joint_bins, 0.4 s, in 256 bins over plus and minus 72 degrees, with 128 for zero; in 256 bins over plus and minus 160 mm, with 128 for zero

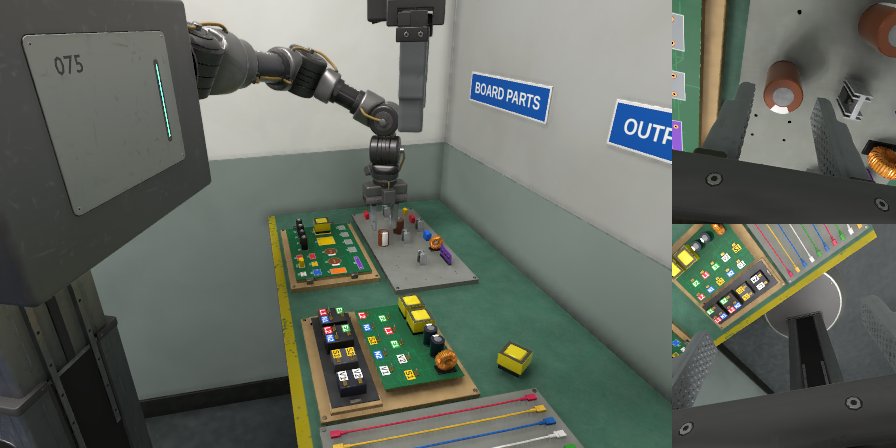R joints 151 -7 -132 96 -30 55 -159, 457 8 489, 0 0 -100, 0 -100 0, 110. L joints 60 78 -89 82 -61 -2 26, 368 636 66, 0 0 -100, 92 39 0, 44. Torso joints 840. Base. Camera 473 -439 564, -20 89 -42, 98 20 -3

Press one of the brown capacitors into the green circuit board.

128 128 128 128 128 128 128 255 124 125 127 124 133 129 127 101 128 128 128 128
